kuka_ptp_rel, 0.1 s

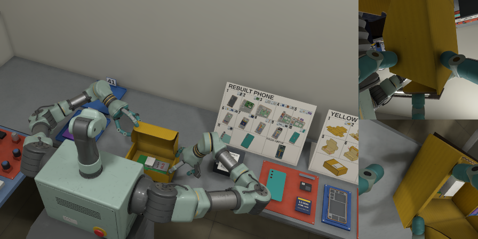R joints 57 52 -66 114 -116 85 118, 427 -157 873, -2 49 -87, -3 87 49, 91, tips 0 -53 147, 46 27 147, -46 27 147. L joints 57 37 -54 83 -80 96 5, 471 71 983, -33 -87 -35, 93 -23 -30, 59, tips 0 38 146, 32 -18 146, -33 -19 147. Torso joints 360. Base. Camera -528 -425 2151, 68 20 -71, 34 -94 6

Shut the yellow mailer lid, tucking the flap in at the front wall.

R: GRIP(75.9)
L: PTP_REL {A1 -0.77, A2 1.19, A3 0.22, A4 4.07, A5 -2.01, A6 -3.00, A7 0.21}
L: GRIP(59.6)
